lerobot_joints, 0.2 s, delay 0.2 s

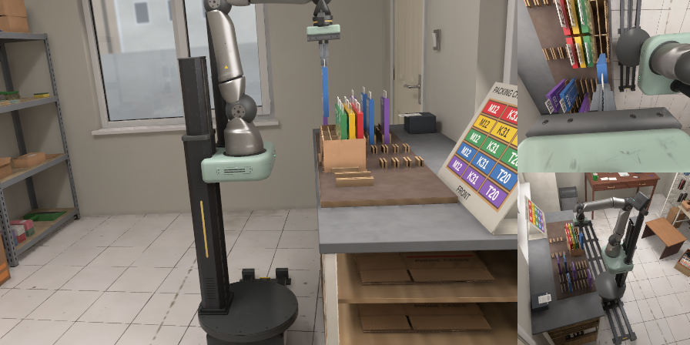R joints 2 -14 -1 110 0 83 86, 349 -21 1199, 0 0 -100, -100 -1 0, 1. Torso joints 497. Base. Camera 317 -1680 1251, -13 96 -25, 99 12 -7
{"j1.pos": 2.2, "j2.pos": -13.5, "j3.pos": -1.4, "j4.pos": 110.1, "j5.pos": -0.1, "j6.pos": 83.5, "j7.pos": 85.7, "grip.pos": 1, "t1.pos": 497.1, "forward.pos": 0.0, "left.pos": 0.0, "turn_left.pos": 0.0}

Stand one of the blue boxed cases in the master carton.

{"j1.pos": 7.5, "j2.pos": -10.5, "j3.pos": -11.1, "j4.pos": 107.3, "j5.pos": -2.1, "j6.pos": 83.2, "j7.pos": 71.1, "grip.pos": 0, "t1.pos": 497.1, "forward.pos": 0.0, "left.pos": -0.2, "turn_left.pos": 0.0}
